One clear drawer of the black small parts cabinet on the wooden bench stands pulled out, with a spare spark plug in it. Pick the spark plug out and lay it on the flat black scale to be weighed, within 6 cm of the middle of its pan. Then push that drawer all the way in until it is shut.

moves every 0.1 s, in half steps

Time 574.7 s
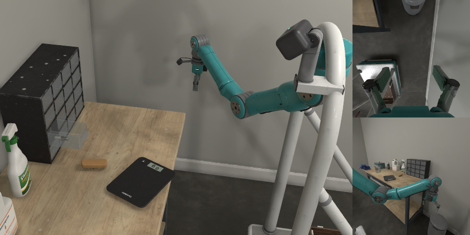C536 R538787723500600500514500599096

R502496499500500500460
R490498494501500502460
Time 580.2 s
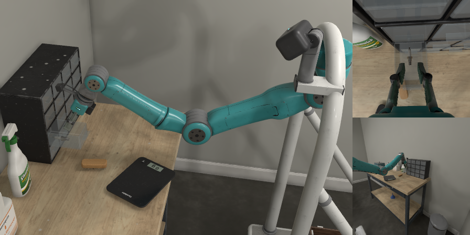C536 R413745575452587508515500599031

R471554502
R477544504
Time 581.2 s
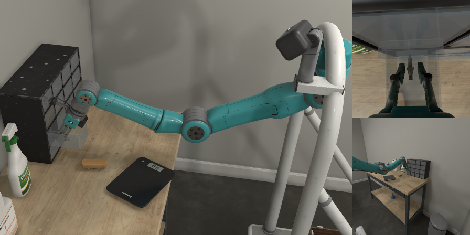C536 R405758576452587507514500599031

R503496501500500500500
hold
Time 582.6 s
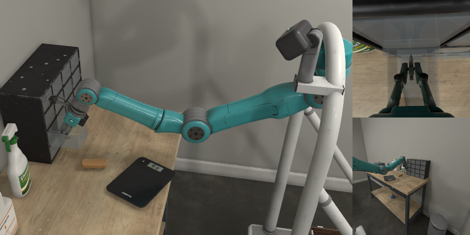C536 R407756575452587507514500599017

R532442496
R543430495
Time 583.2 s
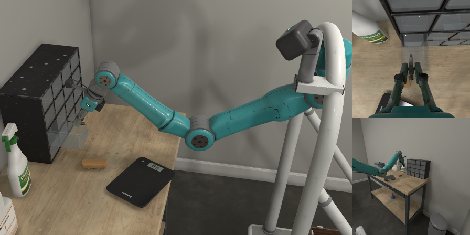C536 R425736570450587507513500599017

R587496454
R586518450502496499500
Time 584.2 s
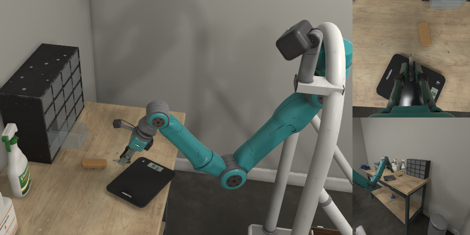C536 R468759543450587504507500600017

R573548462
R564546467501498497500
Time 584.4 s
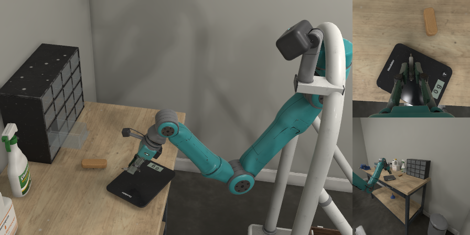C536 R475765539451587504507499600017

R541540479
R518534492499500498500
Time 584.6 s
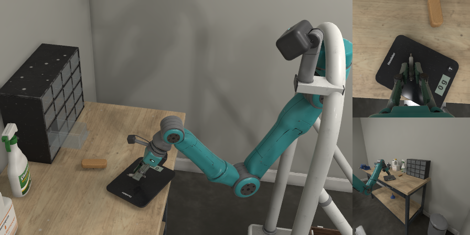C536 R479769537451587504506499600017

R508518498
R504504500
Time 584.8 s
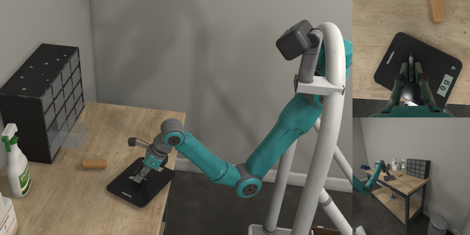C536 R479771537451587503506500600017

hold
hold
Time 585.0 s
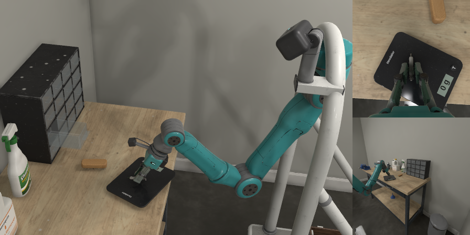C536 R479771537451587503506500600017

R500504500
R500512500
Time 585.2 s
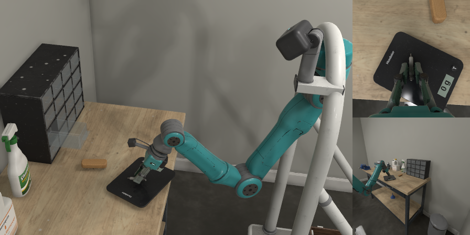C536 R479772537452587503506500600017

R503516501
R503514501500498500519
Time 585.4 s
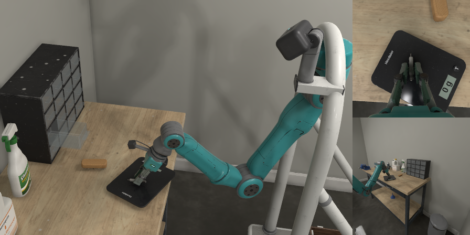C536 R479774537452587503506500600017

R503508501
hold
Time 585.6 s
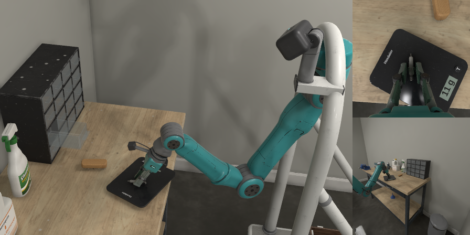C536 R479775537452588503505499600028

hold
hold
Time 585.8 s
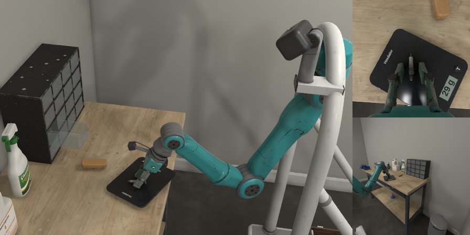C536 R479775537452587503505500600036

hold
hold
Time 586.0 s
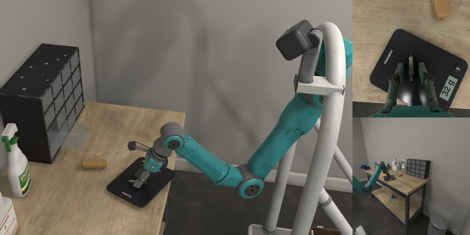C536 R479775537452587503505500600036

hold
R502478499
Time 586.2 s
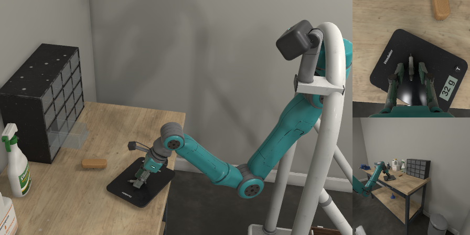C536 R479775537452587503505500600036

R501458502499502503500
R491446509500502504500
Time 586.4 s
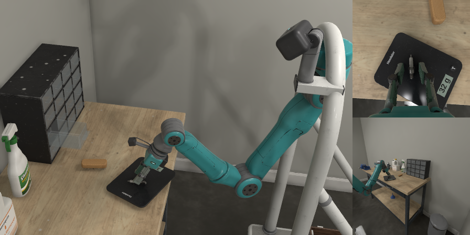C536 R479769537451587503506500600036

R481446520501502506500
R470456528500502509500
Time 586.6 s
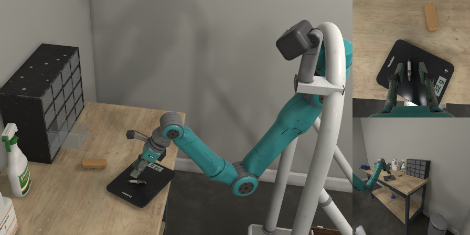C536 R476764540448585504507500600036

R460470536500504509500
R447478548501504511500
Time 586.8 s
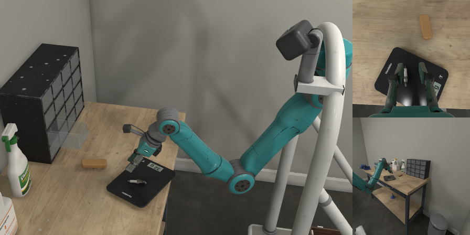C536 R471761544446584505508500600036

R433484560502504515500
R425490567501506518500
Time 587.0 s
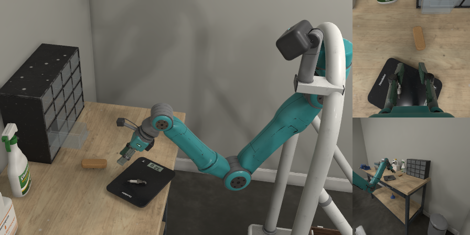C536 R464760550442581506510500600036

R423496568503506517500
R422498569502504515500
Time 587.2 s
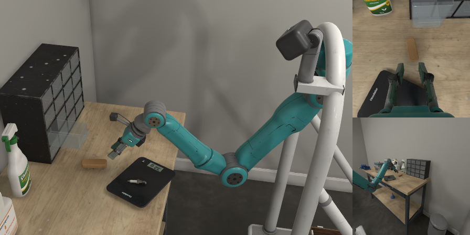C536 R453760559437577508512500599036

R423500568502504515500
R424500561502504515500
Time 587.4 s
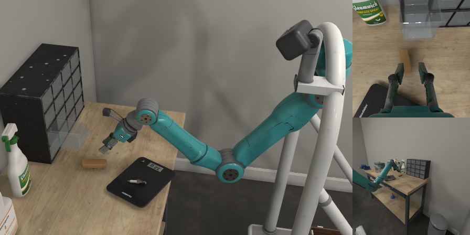C536 R447760565434575509513500599036

R426500548502502512500
R441500530502502508500
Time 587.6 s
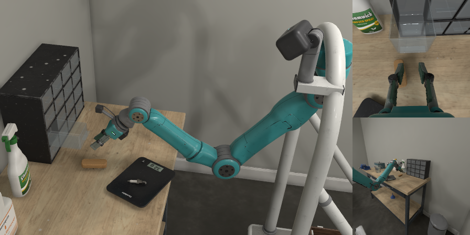C536 R438760570431572510514500599036

R460498515
R480496504
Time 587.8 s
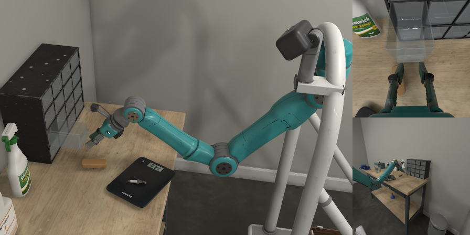C536 R432760572430571511515500599036

hold
hold
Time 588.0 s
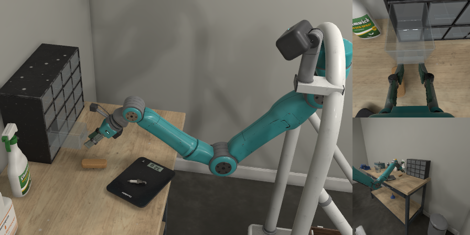C536 R432760572430571511515500599036

hold
hold
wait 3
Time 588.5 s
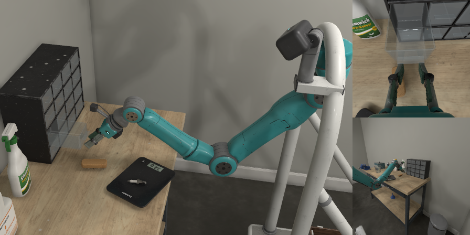C536 R432760572430571511515500599036

R487498501
R465498503
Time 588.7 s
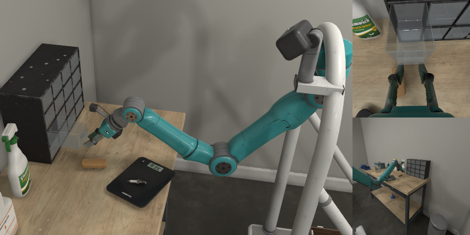C536 R431761572430571511515500599036

R445496508
R429496512
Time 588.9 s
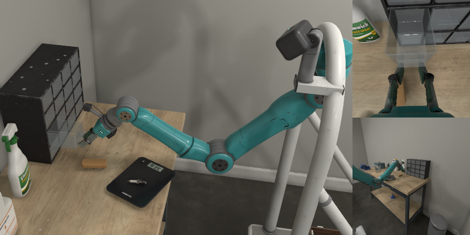C536 R425761573430571511515499599036

R418496513
R418496513
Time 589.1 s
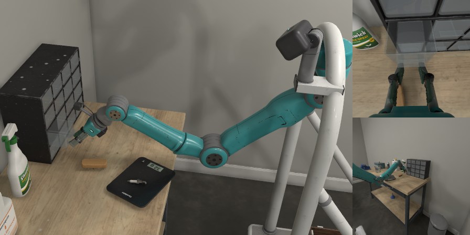C536 R415761574430571511515499599036

R431496511
R446496510
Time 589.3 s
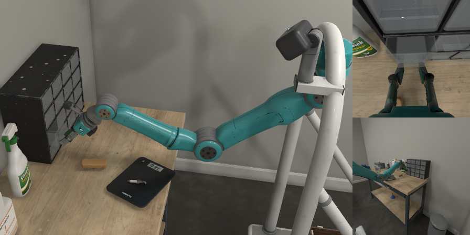C536 R407761575430571511515499599036

R463494507
R476494506
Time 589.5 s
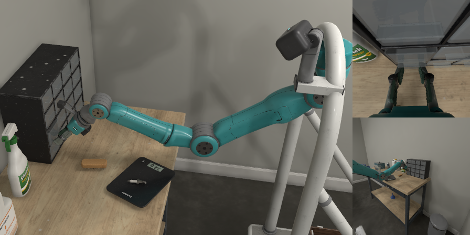C536 R403761576430571511515499599036

R489496504
R498498501
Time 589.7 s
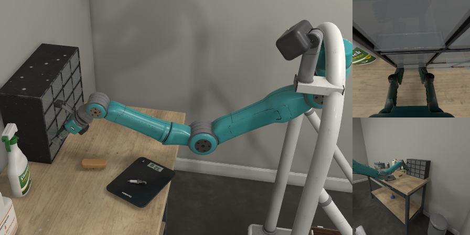C536 R401761576430571511515500599036

hold
hold
R515496498
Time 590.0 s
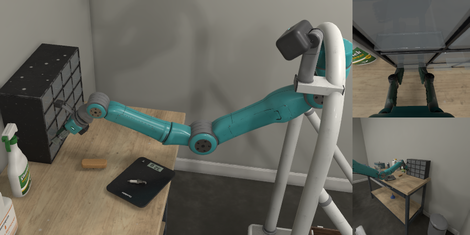C536 R401761576430571511515500599036

R537492496500500500540
R560486492500500500540
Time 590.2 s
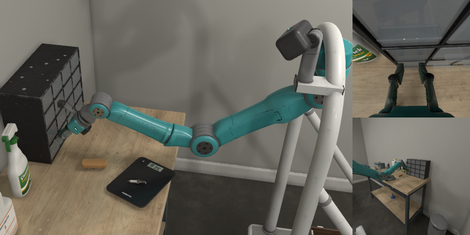C536 R404760576430571511515500599036

R575474490500500500540
R578466489500500500540
